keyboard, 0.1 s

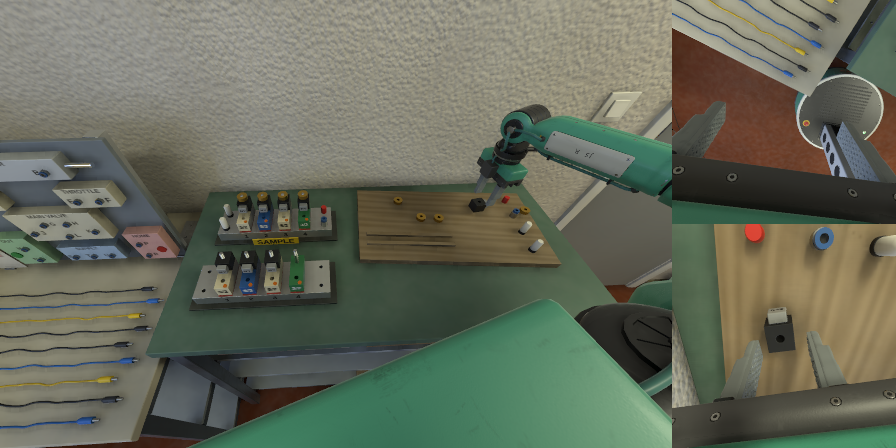R 417 493 539, 1 100 -1, 24 -1 -97, 44. L -533 277 78, 0 100 0, 94 0 34, 110. Base. Head -20 49. Camera 567, 0 75 66, 100 0 0

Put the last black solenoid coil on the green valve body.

R> a1 f8 w1 e1
